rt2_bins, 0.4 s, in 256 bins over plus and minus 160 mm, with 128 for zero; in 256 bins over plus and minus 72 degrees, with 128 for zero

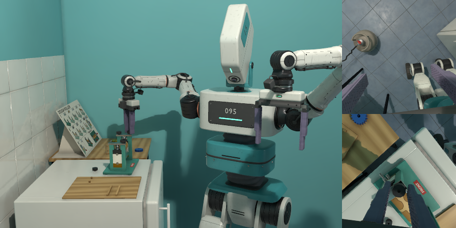R 53 -607 172, -1 -1 -100, 28 96 -1, 34. L 353 263 298, 0 0 -100, 0 -100 0, 128. Base. Camera 1494 613 607, -82 -55 -18, -55 83 -1

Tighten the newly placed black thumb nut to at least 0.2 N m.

0 128 128 127 128 128 193 188 128 128 128 128 128 128 0 128 128 128
